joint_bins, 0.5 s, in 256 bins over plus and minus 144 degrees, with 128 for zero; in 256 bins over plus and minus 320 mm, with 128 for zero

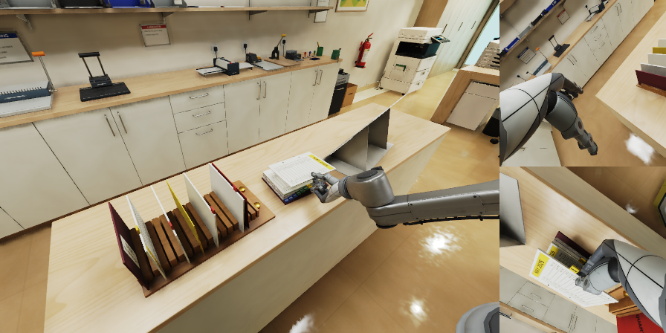R joints 52 89 -91 120 -3 -26 -84, 629 -379 98, 96 25 -7, -7 -2 -100, 0, tips 18 45 133, 18 58 135, 7 48 68, -12 47 60. L joints 0 84 45 129 91 -99 35, 429 499 378, 0 0 -100, -100 -1 0, 104, tips 9 10 133, 25 -112 135, 6 -113 135, -11 -113 131. Torso joints 735. Base. Head -14 38. Camera 137 -20 586, 76 -19 -62, -24 -97 0

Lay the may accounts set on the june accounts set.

128 128 128 128 128 128 128 0 128 128 128 128 128 128 128 128 128 128 128 128 128 128 128 128 128 128 128 255 128 128 128 128 128 128 128 128 128 128 128 128 128 128 128 128 128 128
